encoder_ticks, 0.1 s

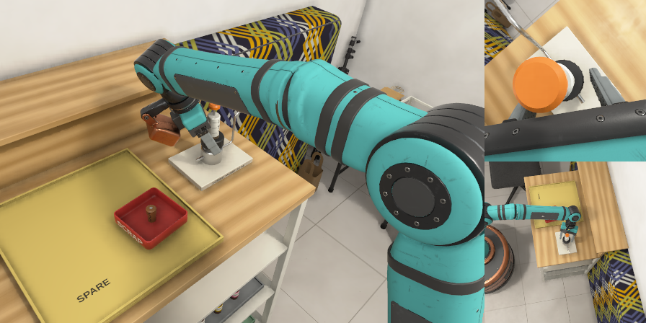R joints 18 16 92 -26 85 -62, 693 -315 879, -33 -36 -87, -75 66 1, 71. Camera 311 295 1438, 33 -68 -65, -86 -50 10
2258,2225,3095,1747,3019,1347,71

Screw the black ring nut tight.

2252,2150,3194,1693,2808,1016,71
